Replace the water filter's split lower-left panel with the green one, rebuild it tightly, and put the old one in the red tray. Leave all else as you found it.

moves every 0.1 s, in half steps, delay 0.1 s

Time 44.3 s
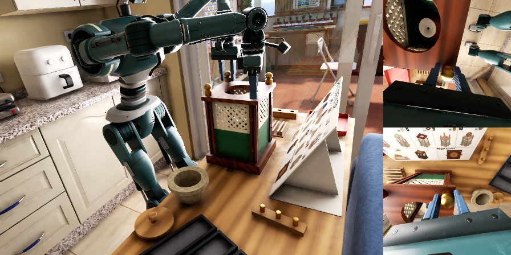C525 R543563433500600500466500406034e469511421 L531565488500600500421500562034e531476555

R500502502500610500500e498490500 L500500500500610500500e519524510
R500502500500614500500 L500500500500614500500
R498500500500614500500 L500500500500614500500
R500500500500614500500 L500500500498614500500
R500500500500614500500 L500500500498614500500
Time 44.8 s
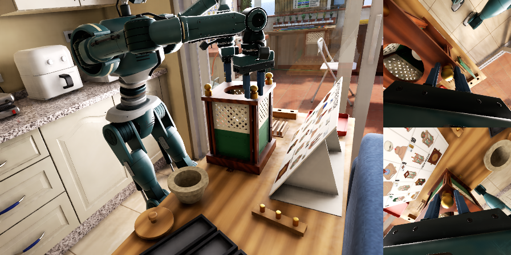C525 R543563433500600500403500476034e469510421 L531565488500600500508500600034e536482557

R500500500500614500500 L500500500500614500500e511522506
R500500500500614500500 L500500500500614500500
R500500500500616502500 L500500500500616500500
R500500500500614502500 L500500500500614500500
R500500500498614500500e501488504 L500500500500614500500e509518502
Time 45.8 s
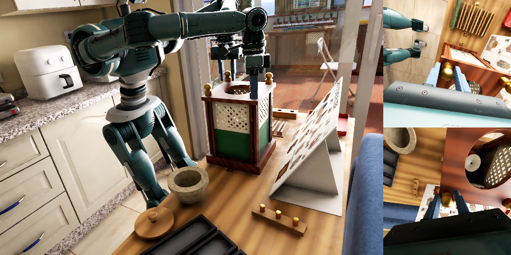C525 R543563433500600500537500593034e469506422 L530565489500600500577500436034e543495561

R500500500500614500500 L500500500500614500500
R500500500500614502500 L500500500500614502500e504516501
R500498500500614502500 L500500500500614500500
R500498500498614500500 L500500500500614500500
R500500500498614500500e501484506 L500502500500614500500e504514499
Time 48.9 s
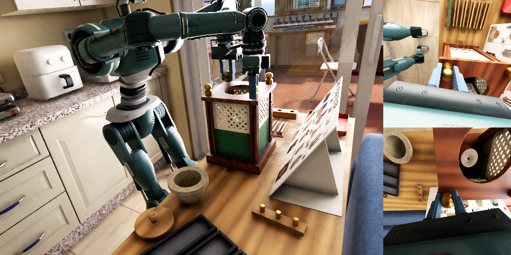C525 R543563433500600500525500597026e469506422 L531565488500600500584500445026e542495561

R500496502502386500500 L500496500500386500500
R500496502502384500500 L500496500500386500500
R500494502502384500500e498498500 L500496500500384500500
R500494500502386500500 L498496500500384500500
R500498500500386498500 L498496500500384500500e487472495
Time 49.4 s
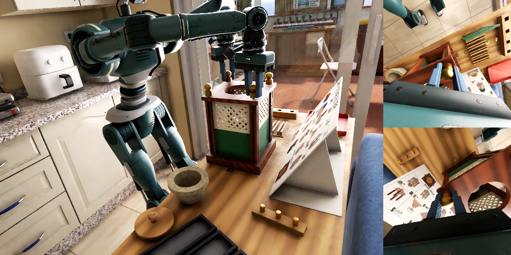C525 R544563433500600500430500571026e469508422 L531565488500600500590500544026e540490560

R500500500500386498500 L500498500500386500500
R498500500500384500500 L500500500500386500500
R498500500500384502500 L500500500500386500500
R500500500500386500500 L500498502502386500500e481470490
R500498500500386500500 L500498502502386500500
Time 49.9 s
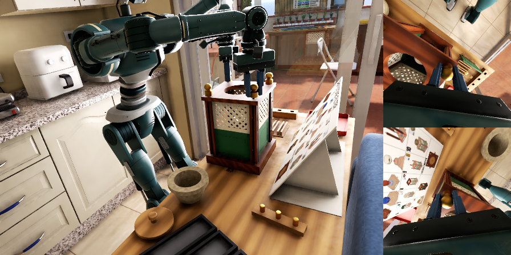C525 R543563433500600500403500475026e469509421 L531564488499600500507500600026e537484558

R500498498500386500500 L500498500500386500500
R500498500500384500500 L500498500500384500500
R500498502500394500500 L500498500502392500500
R500498500500432500500 L500498500502432500500
R500500500
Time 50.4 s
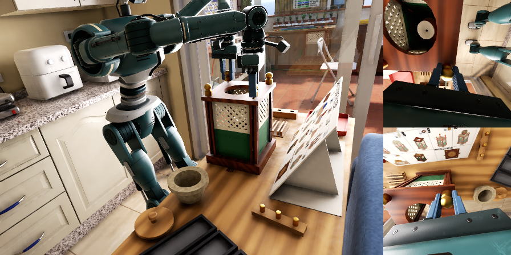C525 R543562433500600500470500405026e469510421 L531564488500600501419499558026e531476555

R500500500500496500500 L500500500500496500500
hold
hold
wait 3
R498498500
hold
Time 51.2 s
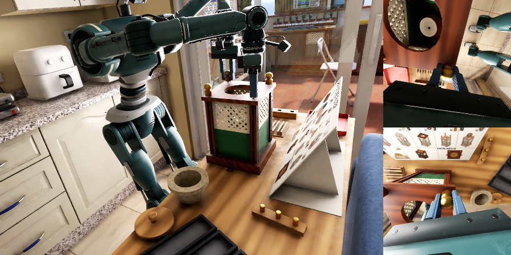C525 R543562433500600500472500404026e469511421 L531564488500600501418499557026e531475555

hold
hold
R500484500 L498484500
R500464498 L500464502500502500500
R491442488500506500500 L512442510500506500500
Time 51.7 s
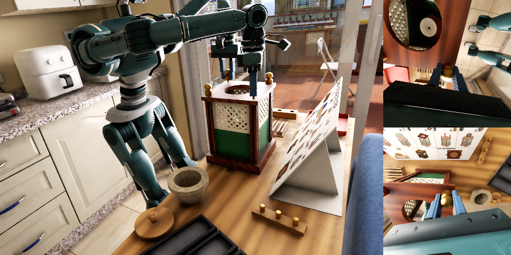C525 R543560433500600500472500404026e469510421 L531562488499600501418499557026e531475555

R482432473500512500500 L526432519500512500500
R467454452500522500500 L550452533500522500500
R455484434500532500500 L568484543500532500500
R450508425500538500500 L578504549500538500500
R452514428500538502500e448500458 L577508547500538500500e529544551
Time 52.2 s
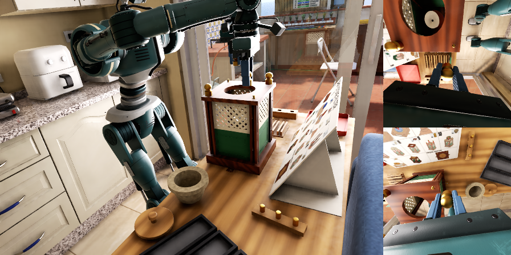C525 R536550421500600500454500411026e462505416 L542552496499600500430499572026e532475566

R456526438500536502500 L573516544500536498500
R462538447500536500500 L569528539500536498500
R468556456500536500500 L563542530500538500500
R473566461500538500500 L558554523500538500500
R477578470500538500500 L551566518500538500500
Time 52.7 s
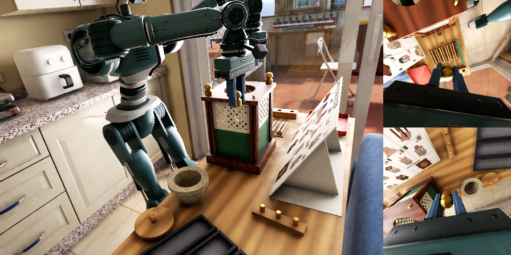C525 R525562405500600500425500434026e450510405 L562561507499600500462500592026e540488576

R481586475500536500500 L548576513500538498500
R483588477500536500500 L544582507500538498500e522560495
R483588475500536500500 L542582507500536500500e520562496
R483588475500538500500 L543582509500536500500
R483588477500538500500 L542582507498536498500
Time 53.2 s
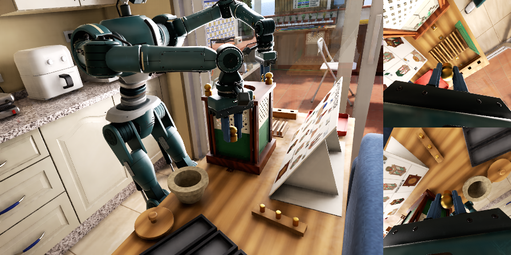C525 R521583399500600500408500460026e446518402 L572580510499600501491499600026e544500575

R483586477500536500500 L542582506498538498500
R483588477500536500500 L542582507500538498500
R485592477500536500500 L540586506500536500500
R486594481498532500500 L536588505498532500500
R489590486498522500500 L527590504498524498500
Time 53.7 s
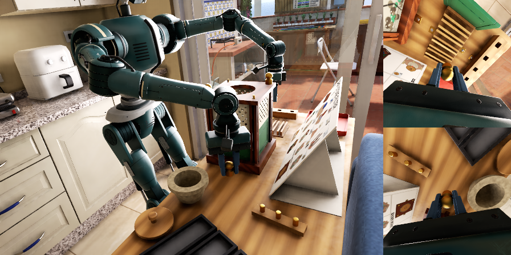C525 R517607393500600501400500492026e445529402 L583603513499600500525500597026e547514570

R492584491500514498500 L517584503500514498500
R497566496 L508566500500506498500
R500544498500502500500 L504544499
R500520500 L500520500
L498506500500500500500
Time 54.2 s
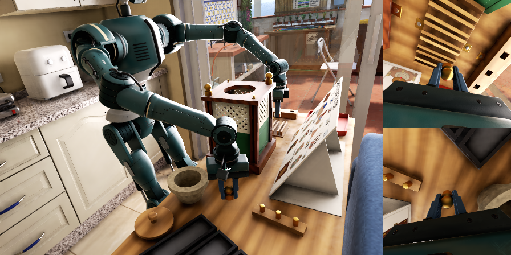C525 R516625391500600501400500502026e448540406 L587620514500600500534500594026e546528565

hold
hold
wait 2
R500512500 L498510502
R500524500 L499522504
R500528500 L499528504500502500500
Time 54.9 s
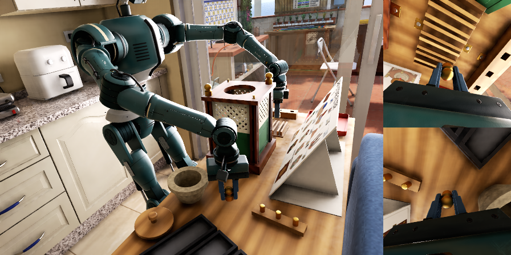C525 R516626391500600500400500502026e448540407 L586621514500600500534500594026e546528565

R502522500 L500524502
R500518500 L500518500
R500514500500500498514 L498516500500500500514
R500508500
R500504500500500500500
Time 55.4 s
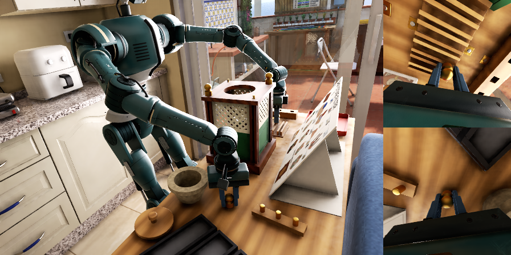C525 R516632391500600500400500502029e450544409 L586627514500600500535500594032e546532563

hold
hold
hold
R500484500500506500500 L500486500500504500500
R500464500500514500500 L500468500500512500500
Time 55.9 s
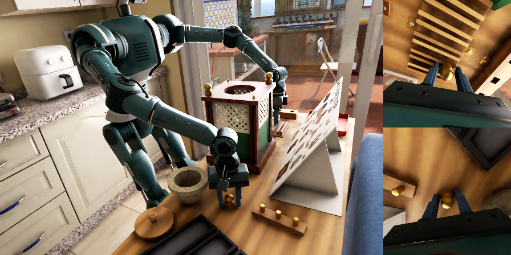C525 R516632391500600501400500501040e450544409 L586627514500600500535500594040e546532563

R500436500500524500500e485456477 L502440500500522500500
R498418500500532500500 L500420500500532500500
R497406507500536500500 L497408496500536500500e505440522
R495406515500538500506 L494406493500538500506
R493406526500538500500 L492406483500538500500
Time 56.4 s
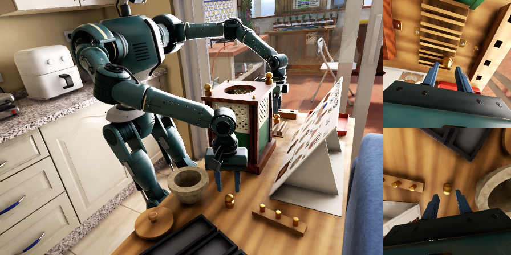C525 R516615392501600500403501524040e445534403 L586611514500600500554500584040e547522568

R491410535500538502500 L489410476500538500500
R490410541502538502500 L488408470500538500500
R489412543502538502500 L487408468502538500500
R487412546500538502500 L485410468502536500500
R487412544500538500500 L485412468500536502500
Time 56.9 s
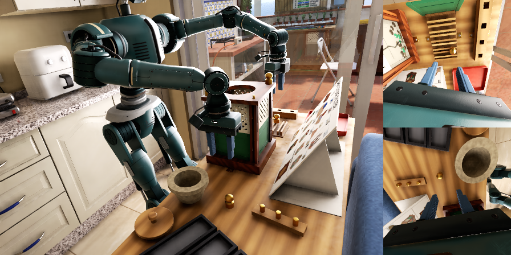C525 R513589402501600500419500559046e438519398 L583584506501600500582499558046e546508568

R489412543500538500500 L487410468500538502500
R489412543500540502500e492454502 L485412466500538500500
R489412545500540502500 L482418463500538500500e488462472
R489416547500538502500 L481428459500536500500
R490422551500538500500 L477440450500538500500
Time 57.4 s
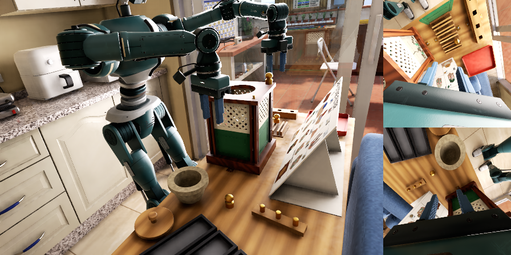C525 R510568413501600500442501581046e435510398 L580564498500600500595500530046e544501564

R493436557500538500500 L469456441500538500500
R498450568502538502500 L465472432500538500500
R501464575502538502500 L462486424500536500500
R505480585500538502500 L459498421500536500500
R507490593500540500500 L457500423500534500500
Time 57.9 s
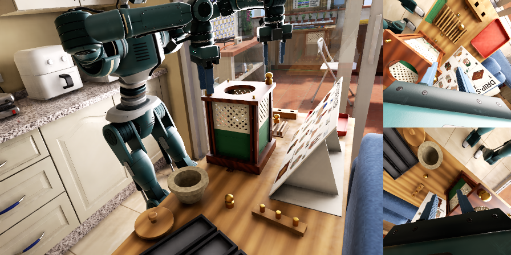C525 R508552429500600500473500596046e438502401 L572553482500600500600500496046e541497550

R508498596500538500500 L467502439500526500500
R509500590500536500500e545478529 L479502459500524500500
R509502572500528500500 L490500482500548500500
R506500548500526500500 L497500495500578500500
R503500522502550500500 L500500500498594500500
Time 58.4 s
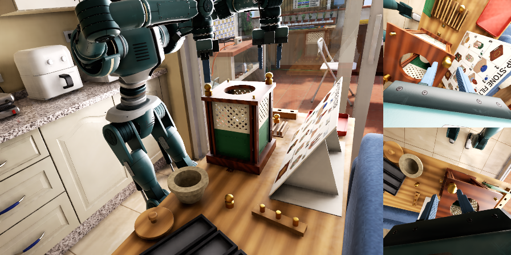C525 R510551453500600499507501600046e449496409 L565553468500600500590500457046e537500537

R501500506502582500500 L500500500498598500500
R500500500500600502500 L500500500500598500500
R500500500500604502500e497480507 L500500500500598498500
R500500500500604500500 L500500500500598500500
R500500500498604500500 L500500500500598500500
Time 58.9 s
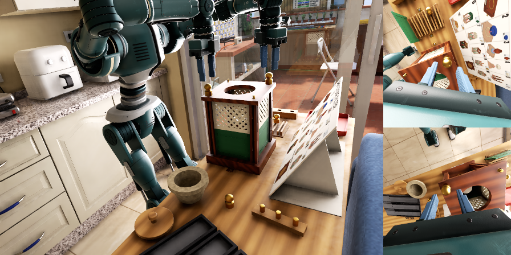C525 R510551455500600500575500566046e449492410 L565553468500600500524500403046e538502537

R500500500498604500500 L500502500500598500500e500500498
R500500500500604500500 L500500500500598500500
R498500500500604500500 L500498500498598500500
R498500500500596500500e496476511 L500500500498590500500
R500500500500562502500 L502500500500558500500
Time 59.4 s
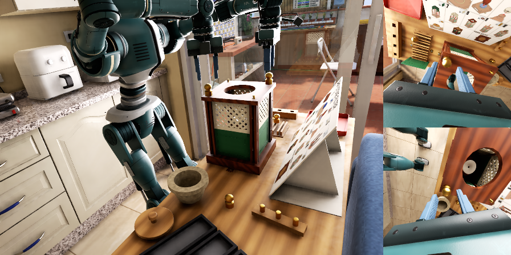C525 R510551455500600500599500487046e448488411 L565553468500600500447500415046e538502537

R502500500500524500500
R500500500
L500500500500500500500
hold
R500502500500500500494 L500502500500500500494
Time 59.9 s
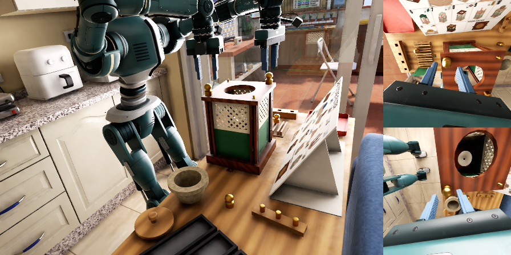C525 R510551455500600500592500460046e448486412 L565553468500600500427500432046e538503537

R500514498500502500500 L500514500
R500528498500504500500 L500528500
R498544498500506502500 L500546502
R497554496500506502500 L500554502500502498500
R498548498502506500500 L500550502
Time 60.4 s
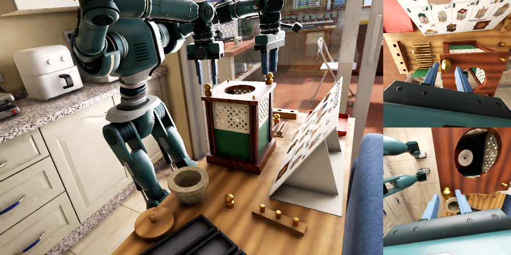C525 R510556455500600500591500458040e449488412 L565558468500600500427500432040e539505538

R500536498 L500536500
R500518498500502500500 L500520498
R500506500
hold
R500500500500500500460 L500498500500500500460
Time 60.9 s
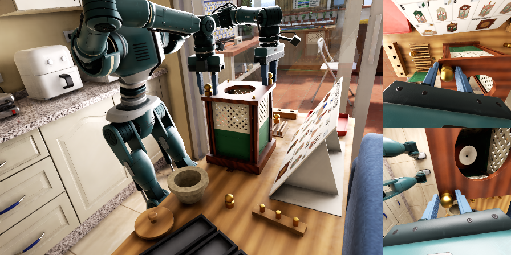C525 R510564454499600500589501455040e450492411 L565567468500600500426500433040e540509538

hold
hold
hold
hold
hold
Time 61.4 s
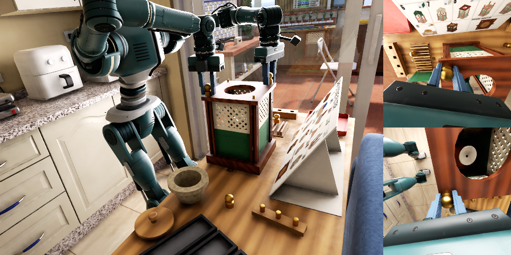C525 R510564454500600500589500455026e450492411 L565566468500600500426500433026e540509538

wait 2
R500500500500454500500 L500500500500454500500
R500500500500408500500 L500500500500408500500
R500500500502386500500 L500500500500386500500
R500500500502386500500 L500500500500386500500e498490498
R500500500502386498500e499514494 L500500500500386500500
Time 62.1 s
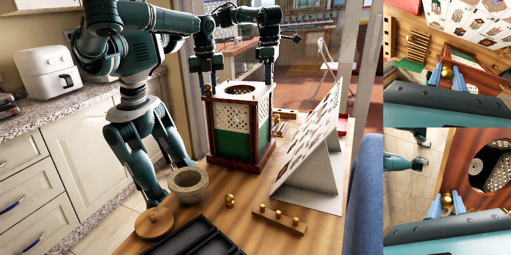C525 R510564454500600500600500506026e450495410 L565566468500600500470500405026e540509538

R500500500502386498500 L500500500500386500500
R500500500502386500500 L500500500498384500500
R500500502502384500500 L500500500498384500500
R500500502502386498500 L500500500498386500500
R500500500502386498500e497512495 L500500500498386500500
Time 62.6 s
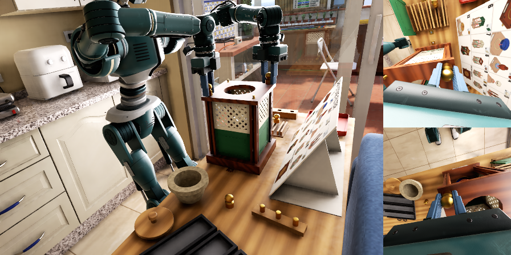C525 R509564454500600499545501589026e451499408 L565566468500600500567500426026e539506538

R500498500504386499500 L500500500500386500500e496486499
R500498502504384499500 L500500500500386500500
R500498502502384500500 L500500500500386500500
R500498502504384499500 L500500500500384500500
R500498502504386499500 L500500500500384500500
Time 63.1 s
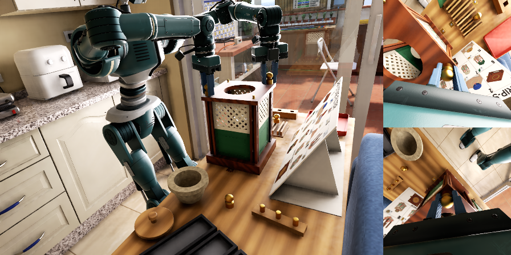C525 R509564454500600499437501578026e451504407 L565566468501600500595500530026e538503538

R500498500504386499500e497508496 L500500500500384500500
R500498500502386500500 L500500500500386500500
R500498502502386500500 L500500500500386500500
R500498502502386500500 L500500500500386500500
R500498500502384500500 L500500500500384500500e493484495
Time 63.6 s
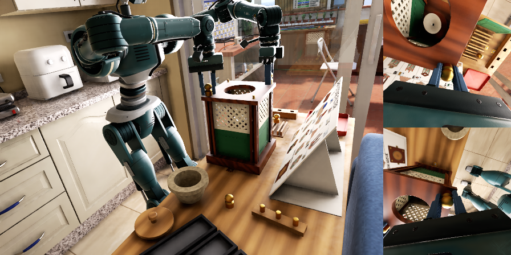C525 R510564454500600500400500497026e451506406 L565566468501600500532500595026e538502537

R500498500502386500500 L500500500498386500500
R500498500502386500500 L500500500498386500500
R500498502502384500500e500508498 L500500500500386500500
R500498502502384500500 L500500500500384500500
R500498502502386500500 L500500500500386500500
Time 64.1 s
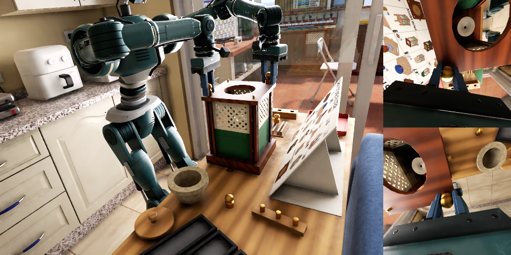C525 R509564454500600500453500412026e451509406 L565566468501600500435500576026e536498536

R500498502502394500510e500502500 L500500500500394500510
R500498500502430500508 L500500500500432500508
L500498500500474500500
L500500500
R500502500500508500500 L500500500500508500500
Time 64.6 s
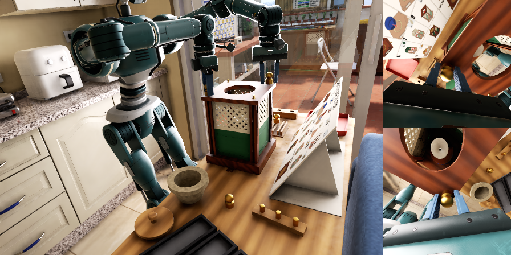C525 R510564454500600500523500403034e451510406 L565566468500600500401500513034e535497535

R500502500500546500500 L500500500500546500500
R498500502500588500500 L500500500500588500500
R500500500500610502500 L500500500500610500500
R500500500500614502500 L502500500500614500500
R500500500500614500500 L500502500500614500500
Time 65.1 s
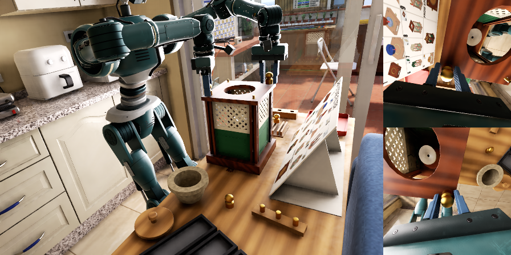C525 R509564454500600500471500404034e451509406 L565566468500600500421500562034e536498536

R500500500500616500500e498484502 L500500500500616500500e503506505
R500500500500616502500 L500500500498614500500
R500498500500614502500 L500500500500614500500
R500500500498614500500 L500500500500614500500
R500500500498614500500 L500500500500616498500
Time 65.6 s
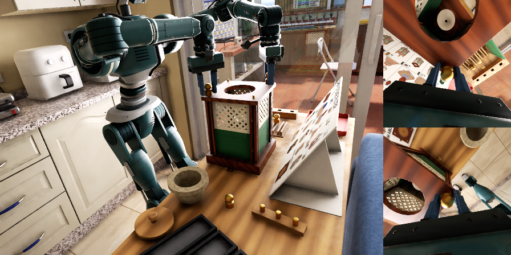C525 R509564454500600501403500477034e451507406 L565566468500600500513500599034e537501537

R500500500500614500500e498484502 L500500500500614498500
R500500500500614502500 L500500500500614500500
R500500500500616502500 L500500500500614500500
R500502500500614500500 L500500500500614500500
R500500500498614500500e499484504 L500500500500616500500
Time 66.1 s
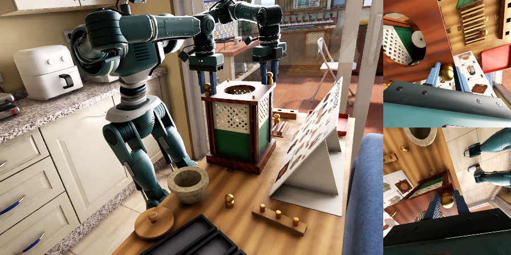C525 R510564454500600501431499572034e450503407 L565566468501600500592499539034e539504538

R500500500498614502500 L500500500500614500500
R500500500500614502500 L500500500500614500500e500502500
R500500500500614500500 L502500500500614500500
R498500500498616500500 L500500500500614500500
R500500500498614502500e499480506 L500500500500614500500
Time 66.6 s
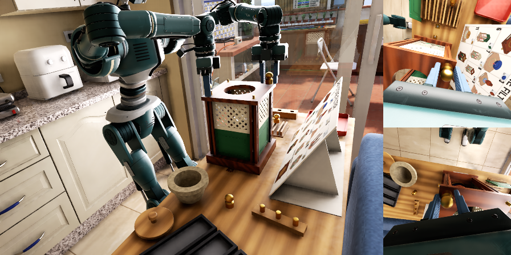C525 R510564454500600500537500593034e450499408 L565566468500600500573500432034e539506538

R500500500500614502500 L500500500500614500500
R500498500500614500500 L500500500500614500500
R498500500498614500500 L500500500500616500500
R500500500498614502500 L500500500500614500500
R500500502500616502500e502476512 L500500500500614498500
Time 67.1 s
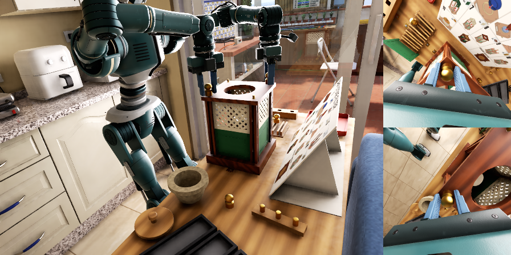C525 R509564454500600500599500515034e450495410 L565566468500600500478500402034e540509538

R500500500500608500500 L500502500500606498500
R500500500500568500500 L500500500500568500500
L500500500500526500500
hold
R500500500500500500466 L500500500500500500466
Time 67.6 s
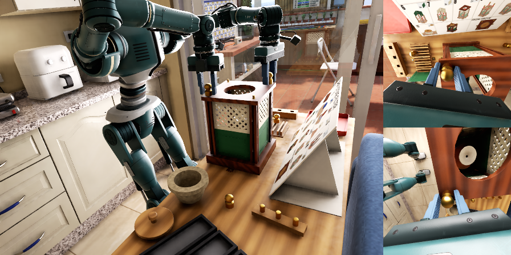C525 R509564454500600500589500455034e450491411 L565566468501600500426500433034e540509539

hold
hold
hold
hold
hold
R500500500500454500500 L500500500500454500500
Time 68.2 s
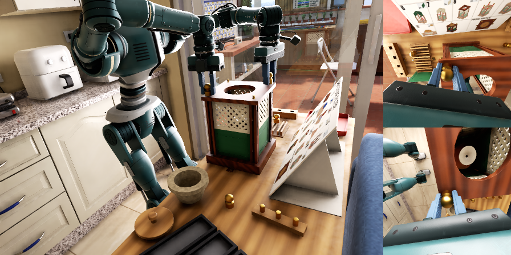C525 R509564454500600500589500455026e450491411 L565566468500600500426500433026e540509538

R500500500500406500500 L500500500500408500500e498488498
R500500500500388498500 L500500500500388502500
R500500500502386498500 L500500500500384502500
R502500500502386498500 L498500500500384502500
R502500500502384498500 L498500500500386502500
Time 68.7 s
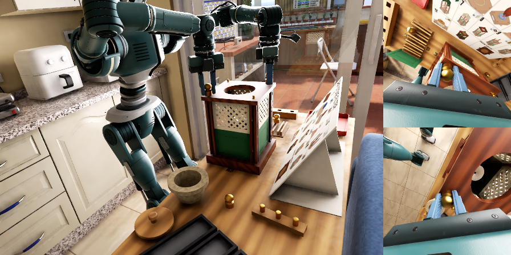C525 R509564454499600500597501526026e450495409 L565566468501600500490500400026e539507538

R502500500502384498500e499512494 L498500500498386500500
R500500502502386498500 L500500500498386500500
R500500502502386498500 L500500500498386502500
R500500502504384497500 L500500498498384502500
R500500500504386499500 L500500498498386500500
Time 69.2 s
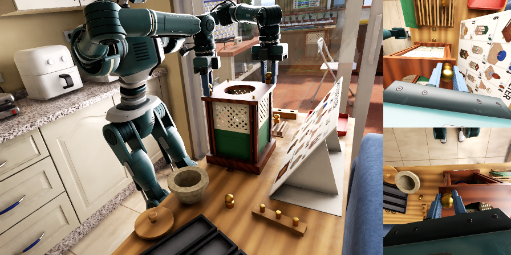C525 R509564454500600499516501599026e451501408 L565566468500600500586500450026e539506538

R500498500504386499500 L500500498498384500500
R500498500502386500500e497510496 L500500500498386500500e498486498
R500498502502386500500 L500500500498386500500
R500498502502386500500 L500500500498386500500
R500498500502386500500 L500500500500386500500
